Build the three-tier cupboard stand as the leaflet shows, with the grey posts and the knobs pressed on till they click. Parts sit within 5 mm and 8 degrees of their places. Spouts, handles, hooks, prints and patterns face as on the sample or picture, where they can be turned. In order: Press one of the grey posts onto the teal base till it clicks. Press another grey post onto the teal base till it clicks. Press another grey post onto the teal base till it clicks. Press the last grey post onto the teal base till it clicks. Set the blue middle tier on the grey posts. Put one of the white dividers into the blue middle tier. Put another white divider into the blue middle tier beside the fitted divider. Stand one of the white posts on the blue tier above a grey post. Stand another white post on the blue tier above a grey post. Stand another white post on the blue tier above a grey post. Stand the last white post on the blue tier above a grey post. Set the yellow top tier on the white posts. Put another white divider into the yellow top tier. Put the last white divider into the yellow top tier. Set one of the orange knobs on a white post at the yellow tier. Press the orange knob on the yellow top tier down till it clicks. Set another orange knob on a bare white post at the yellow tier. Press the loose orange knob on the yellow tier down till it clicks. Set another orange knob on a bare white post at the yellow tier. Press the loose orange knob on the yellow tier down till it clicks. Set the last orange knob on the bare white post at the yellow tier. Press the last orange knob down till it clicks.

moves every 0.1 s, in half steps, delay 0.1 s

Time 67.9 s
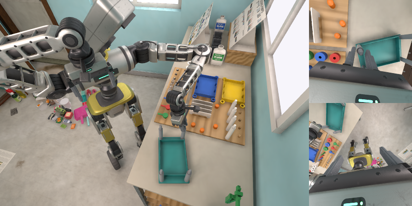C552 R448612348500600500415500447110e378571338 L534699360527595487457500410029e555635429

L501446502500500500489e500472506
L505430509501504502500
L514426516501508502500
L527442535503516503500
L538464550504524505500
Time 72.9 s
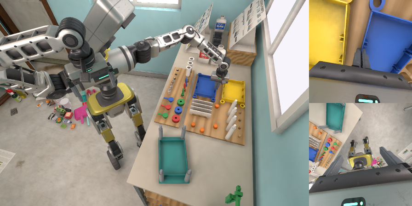C552 R448612348500600500415500448110e378571338 L601726454500600500405500531002e543636477

L496444495
L490418484500498500500e475500532
L487406475e478504529
L485400469501498502500
L483402468501496502500
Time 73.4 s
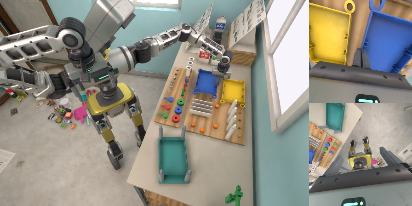C552 R448612348500600500415500448110e378571338 L600711451500600500405500531002e538636483

L477416459
L472436450500496500500
L465462434500496500500
L457478418501494502500
L451486407499494503500
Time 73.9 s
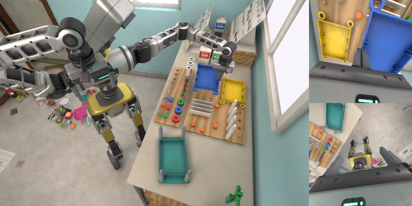C552 R448612348500600500415500447110e378571338 L593692439501600500404500527002e537635485

L448488404499494503500
L448486404500494500500
L447486402500492500500
L445486403501492502500
L446486404499494503500
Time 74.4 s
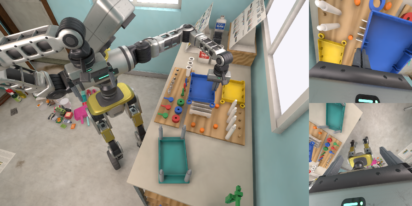C552 R448612348500600500415500447110e378571338 L578688411500600500402500520002e546634473

L448486404498494501500
L447486402498494501500
Re502500499 L447486402501492502500e528486423
L448486404501492502500
L450484403500494500500
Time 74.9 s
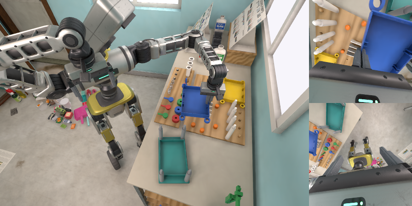C552 R448612348500600500415500448110e378571338 L564684385500600500401500514002e553631453

L446488404500494500500
L448486404498492501500
L448486404498492501500
L448486404500494500500e495486405
L448486404500494500500e487484401
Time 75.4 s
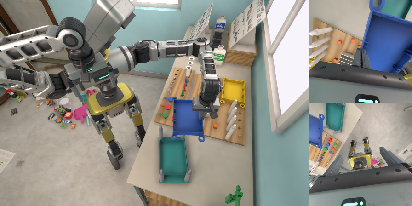C552 R448612348500600500415500448110e378571338 L550681359500600500400500507002e555629428

L449486408499494503500e481488409
L452492415499494503500e476494413
L459512425500494500500e475502428
L466532440
L478546461498498501500
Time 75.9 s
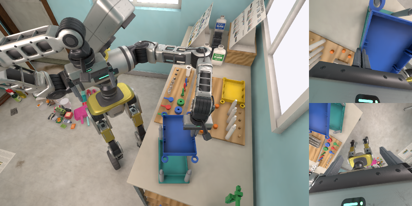C552 R448612348500600500415500448110e378571338 L538680338500600500400500502002e550627409

L489544481
L497528492
L499510498500500500500
hold
hold
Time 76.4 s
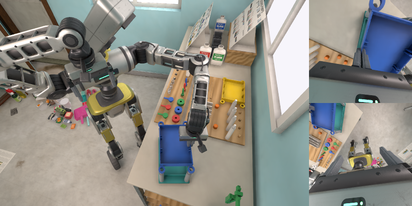C552 R448612348500600500415500447110e378572338 L535688332500600500400500501002e548631403

hold
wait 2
L501496502
hold
L500498500
hold
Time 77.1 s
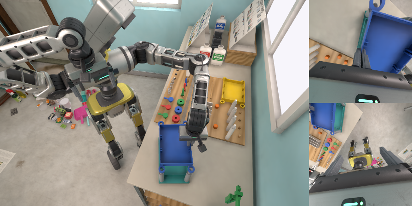C552 R448612348500600500415500447110e378572338 L535688332500600500400500501002e548631403

hold
L498508501501500502500
L494518502
L496522501
L498522501
L500526500
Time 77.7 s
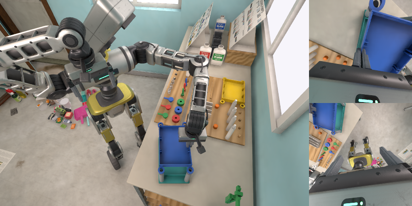C552 R448612348500600500415500447110e378572338 L535692332500600500400500501002e548633403

L500528500
L500528500
L498524501
L498514501
hold
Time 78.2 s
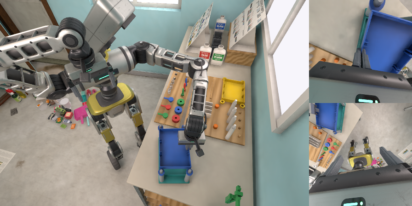C552 R448612348500600500415500447110e378572338 L535699332500600500400500501002e548636403

L500500500
hold
L500500500500500500512
hold
hold
hold
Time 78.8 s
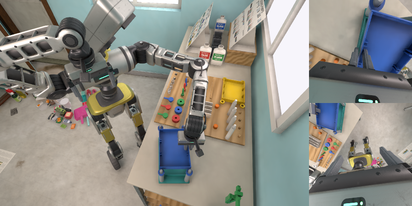C552 R448612348500600500415500447110e378572338 L535699332500600500400500501014e548636403

L500496500
L500472500
L501444502500498500500e501470504
L507430514500492500500e506464513
L512434530500484500500e512466530
L521454548501476502500
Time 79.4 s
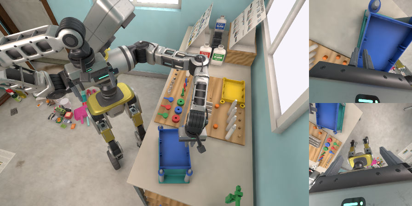C552 R448612348500600500415500447110e378571338 L535689333500600500400500498014e548632404

L527476560500468500500
L530502568502464499500
L530524568502464499500
L530540568501462502500
L532542569500462500500
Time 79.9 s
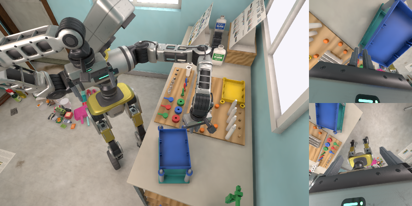C552 R448612348500600500415500447110e378571338 L542685349500600500405500470014e554630420

L531542572500462500500
L531542572500462500500
L531544572502462499500
L531542572502462499500
L531542572500462500500
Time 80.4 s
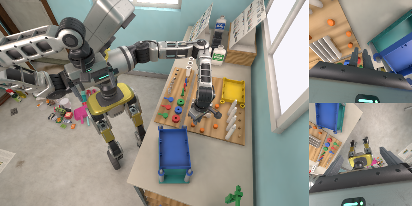C552 R448612348500600500415500447110e378571338 L550696368500600500421500439014e555635440

L531544572500462500500
L531544572500462500500
L532542569500462500500
L530542570501462502500
L530540568500464500500
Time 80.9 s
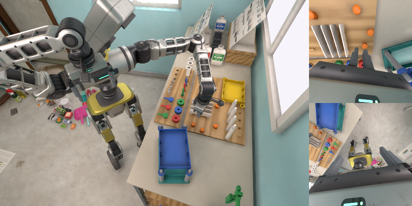C552 R448612348500600500415500448110e378571338 L559709389500600500451500413014e551637460

L525532555500470500500
L517522538500478500500
L509512520502488499500
hold
hold
